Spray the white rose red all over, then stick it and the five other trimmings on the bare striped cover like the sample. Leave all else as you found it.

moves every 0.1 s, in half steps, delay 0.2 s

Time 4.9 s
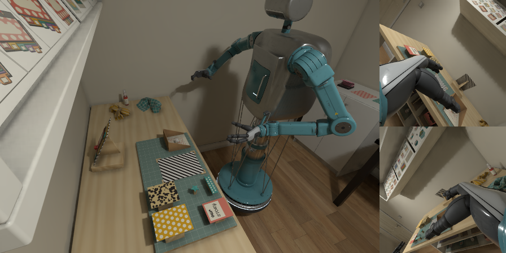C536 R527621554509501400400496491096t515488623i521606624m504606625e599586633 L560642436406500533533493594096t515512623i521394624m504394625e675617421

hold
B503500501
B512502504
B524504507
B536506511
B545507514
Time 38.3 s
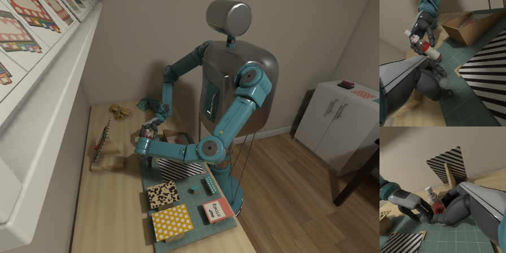C536 R453667444513545412401499485025t516526624i521566625m504566626e474616554 L456681417500600500531500405039t515480624i524426625m507426625e527619374

Lt500496500i500505500m500505500
Li500505500m500505500
Lt500497500i500505500m500505500
Lt500497500i500505500m500505500
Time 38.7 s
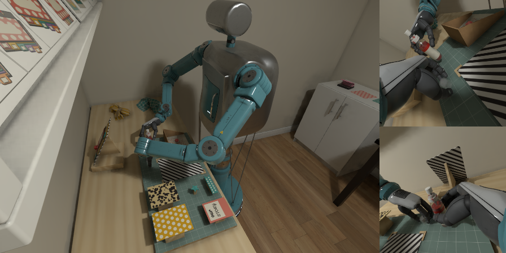C536 R453667444513545412401499485025t516526624i521566625m504566626e474616554 L456681417500600500531500405029t515476624i524432625m507432625e527619374

Lt500497500i500505500m500505500
Lt500497500i500505500m500505500
Lt500501500i500505500m500501500
Lt500494499i499502499m500502499
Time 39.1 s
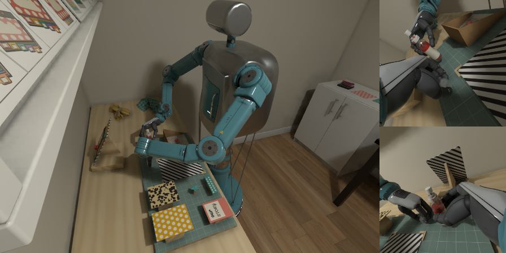C536 R453667444513545412401499485025t516526624i521566625m504566626e474616554 L456681417500600500531500405021t516474624i524437625m507438625e527619374

Lt501486497i499504498m499505497
Lt501483496i499505498m499506497
Lt501488497i499505498m500505498
Lt501488497i499507498m500507498
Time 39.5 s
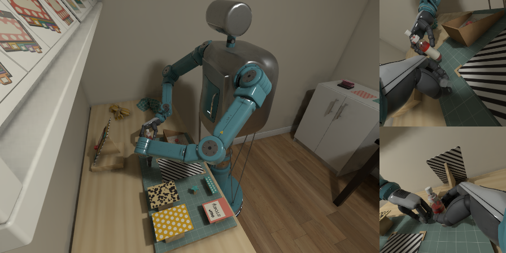C536 R453667444513545412401499485025t516526624i521566625m504566626e474616554 L456681417500600500531500405018t515472624i524439625m506439625e527619374

Lt501487497
hold
L500496500t501486496m500507497
L497472501500502500500i498507498
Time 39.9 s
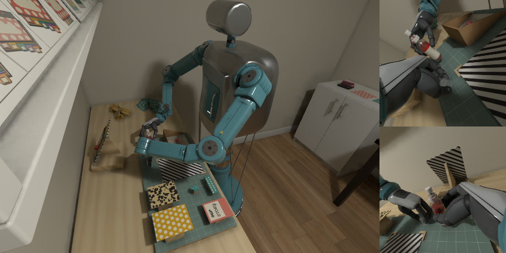C536 R453667444513545412401499485025t516526624i521566625m504566626e474616554 L456681417500600500531500405017t515472624i524439625m506439625e527619374

L490446503t501485496
L469428511500506500500i498508498m499508497
L451422521500510500500e445458517
L440418532500512500500t501484495
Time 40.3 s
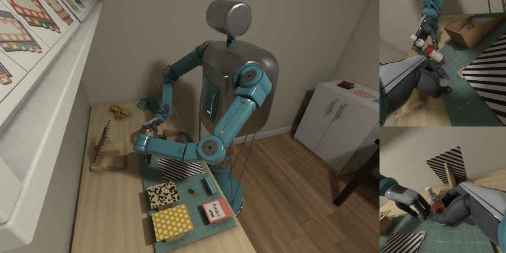C536 R453667444513545412401499485025t516526624i521566625m504566626e474616554 L455676417500600500531500405017t515471624i524439625m507439625e527617373

L445418538500512500500
L471420549500514500500
L500424561500516500500t501484495i499509497m500509496
L529432569500516500500t501483495
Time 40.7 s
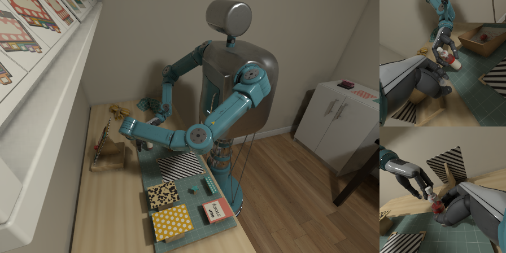C536 R453667444513545412401499485025t516526624i521566625m504566626e474616554 L443656425500600500522500402017t515471624i524439626m506439626e512606380

L547446567500512500500
L545466553501510498500
L534486537501508498500
L518496521
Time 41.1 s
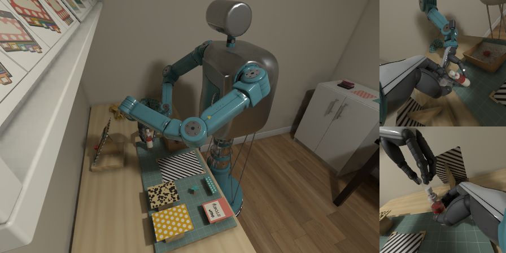C536 R453667444513545412401499485025t516526624i521566625m504566626e474616554 L449644437499600500512500401017t515471624i524439626m506439625e511604380

hold
hold
hold
hold
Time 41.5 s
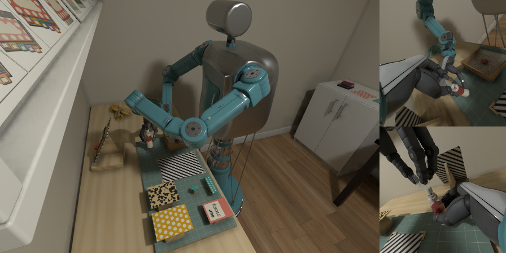C536 R453667444513545412401499485025t516526624i521566625m504566626e474616554 L453642442500600500509500400017t515471624i524439626m506439625e511605381

L497516497509504499500
L496530494520506498500
L498532493522506499500
L501522492519502500500
L502516494
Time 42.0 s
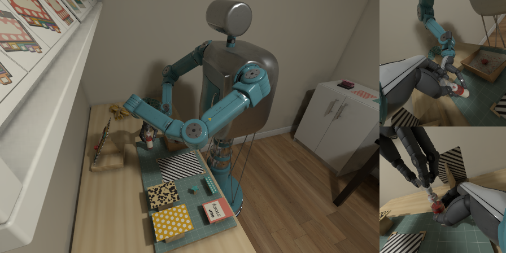C536 R453667444513545412401499485025t516526624i521566625m504566626e474616554 L453646442501600509506509401016t515471624i524439626m506439625e513609381

L501510498
L499506502
L499506502
L499506504
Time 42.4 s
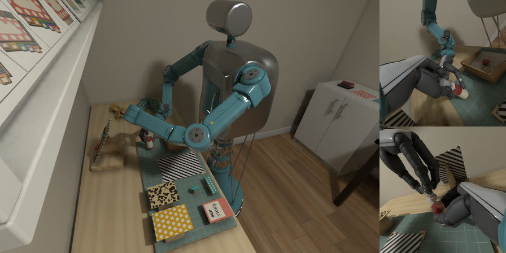C536 R453667443513545412401499485025t516526624i521566625m504566626e474616554 L453649441501599515505515401016t515471624i524439626m506439625e514611381

L500504506496500501500
L500504506487500500500
L501504504483500501500
L501506504482500498500e486482504
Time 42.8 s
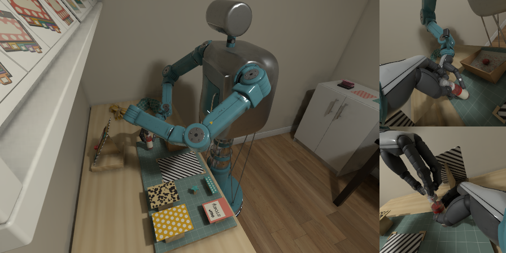C536 R453667444513545412401499485025t515526624i521566625m504566626e474616554 L453650442501599514505514401016t515471624i524439626m506439625e514611382

L501508504484500499500
L499510502490500499500
L500514500
L501518498
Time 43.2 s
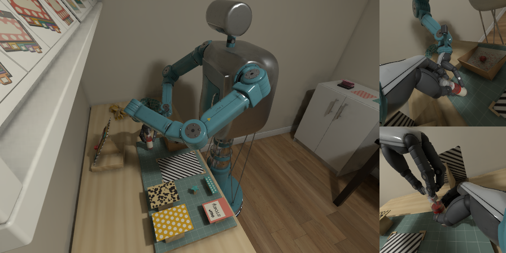C536 R453667444513545412401499485025t515526624i521566625m504566626e474616554 L453651443502600500505500400016t515471624i524440626m506440625e511607383

L501520498
L501518498
Li498509497m500508497
R500492500499500502500
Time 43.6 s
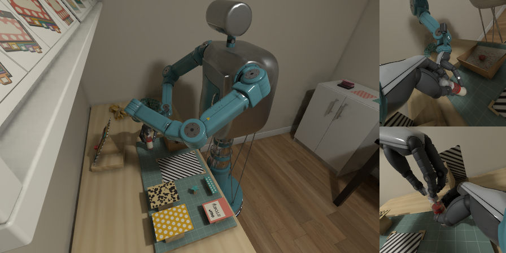C536 R453668444513546412401499485025t514526624i521566625m504566626e474617554 L453652443502600500505500400016t516471624i524440625m506440625e511608383

hold
Lt500487497i498507498m500506498
L501508496t500496499i499502499m500502499
Rt506526491i500483494m501488494 L502502494t500501500i500499500m500499500
R499494502 L502498494t500501500
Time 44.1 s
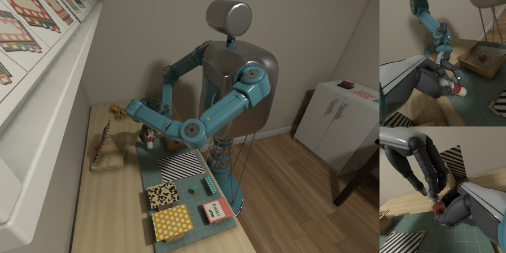C536 R453667443512546412401499485025t513526624i521566625m504566626e474617554 L453652443502600500505500400017t516472624i524439625m506440625e511608383

L501494498t500501500i500498500m500498500
Lt500502500i500498500m500497500
Rt503527491i499484495m500490496 Lt500505500i500493500m500492500
Lt500510500i500488500m500487500
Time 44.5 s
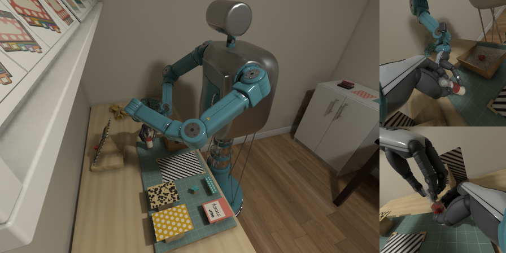C536 R453666443512545412401498485025t516525624i522565625m504565625e474616554 L453651442502600500505500400021t516474624i524437626m506438625e511608383

Lt500512500i500485500m500485500
Lt499508500i500490500m500490500
Lt499503500
hold
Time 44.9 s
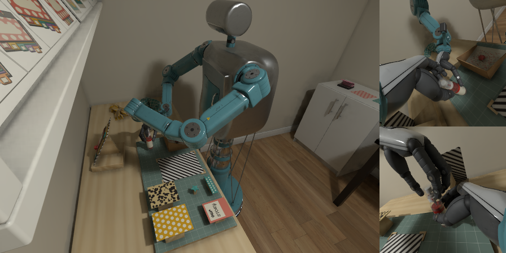C536 R453666443512545412401498485025t516526624i522565625m504565625e474616554 L453651442502600500505500400046t516484625i524423626m506423625e511608383

hold
R499500502 L501470498
R497498508500502500500 L503442491
R489492526500508500500 L517436462499498504500
R479488550500516500500 L535448429497494508500
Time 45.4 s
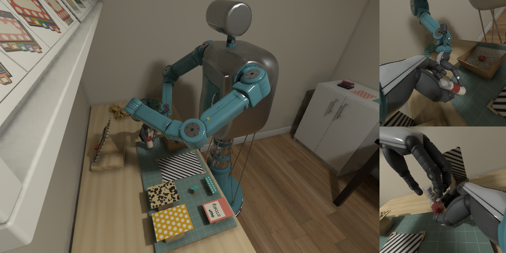C536 R452667444512545412401498485025t516526624i522565625m504565625e474616555 L453647442502600500505500400050t515486625i524421626m506421625e510605381

R469482574500522500500 L546462408499492510500
R461476588500526500500 L548476402499492510500
R457474595499528502500 L549488400499492510500e583488425
R459474596499530502500 L549496400499492510500e587484430
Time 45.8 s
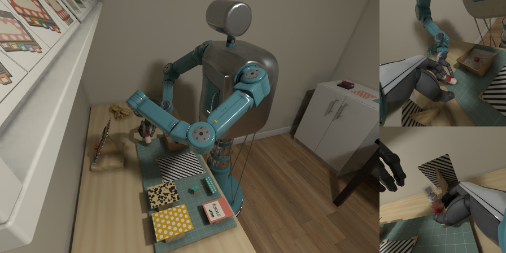C536 R448664453503546411400498496025t516526624i522565625m504565625e476614562 L459637429497600499509499400050t515486625i524421626m506421625e518603370

R459476596500530500500 L549500398499492510500
R457476595500528500500 L549504398497492509500
R457476595500528500500e519464549 L549508398497492509500
R457474595499530502500e519464544 L549510400499492510500
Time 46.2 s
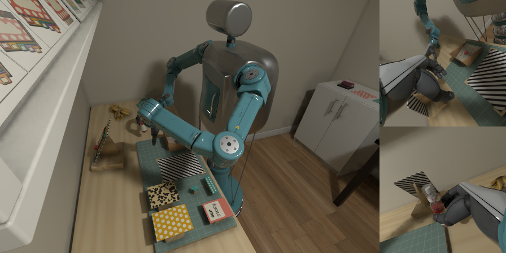C536 R437658477481546413402498520025t516526624i522565625m504565625e482606578 L470635405487599497516499401050t515486625i524421626m506421625e543600352

R457476595501530503500 L549512400499492510500
R458478593502530501500 L549514400497492509500
R457482595500532500500 L549518400496492511500
R455486595499532502500t502528491m500491497 L549522400498492512500
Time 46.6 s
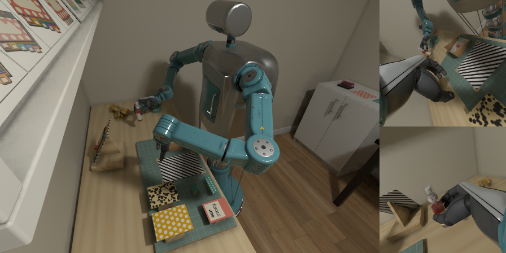C536 R428653495465546418407497538025t516526624i522565625m504565625e485600585 L479637386481598495521499402050t515486625i524421626m506421625e558596346

R455490595499534502500 L549526400499492510500
R453496594500536500500 L546530404497492509500
R451502593502536501500 L545534405497492509500
R452508591502538501500 L545538410497492509500
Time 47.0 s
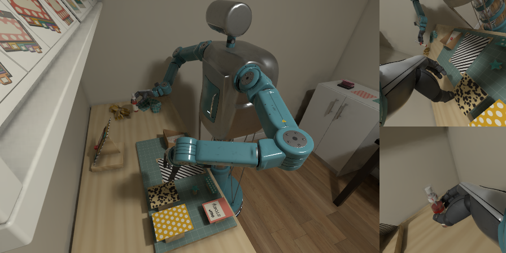C536 R417650518444545430421497561025t516526624i522566625m504566625e490595592 L490643362472596492528500404050t515486625i524421626m506421625e578584344

R455514588499538502500e494500494 L538536424497494508500
R457520583499538502500 L528530444498496506500
R455524577502538501500 L515518469499498504500
R455530576502540501500
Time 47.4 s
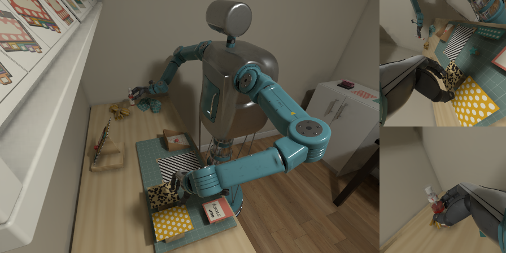C536 R407652538427545448440496580025t516526624i522566625m504566625e490595591 L499650345467594489533500406050t515486625i524421626m506421625e583578344

R457530572500538500500
R458532566500538500500e494546473 L499500502
R458534566502538501500e505566468
R459538571502538501500e503568459
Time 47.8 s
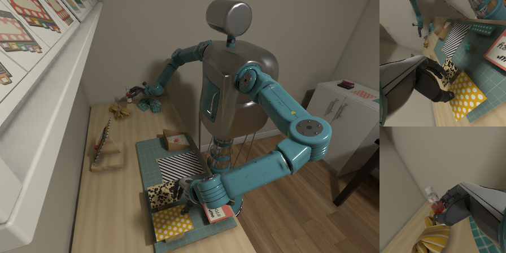C536 R398657553417545467461496592025t516526624i522566625m504566625e487599588 L500651342466593488534500406050t515486625i524421626m506421625e583578344

R458538572500538500500e494558449
R460538567500536500500e485552440
R472542545500526500500e486548440
R485544525502516501500e493542447
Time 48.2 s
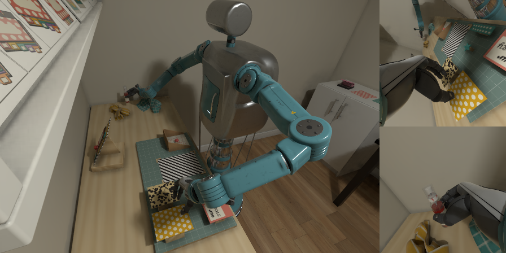C536 R387666571411544494491495600025t516526624i522566625m504566625e486614576 L500651342466593488534500406050t515486625i524421626m506421625e583578344

R494540511e497532459
R499532502500502500500e500522470 L500500500
R501516498
hold
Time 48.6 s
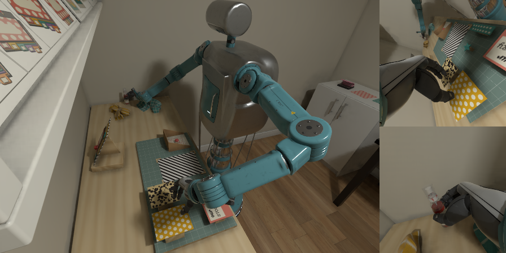C536 R384674576410544504502495600025t516526624i522566625m504566625e485620568 L500651342466593488534500406050t515486625i524421626m506421625e583578344

hold
Rt501527491i498482494
hold
hold
R500500500500500500500
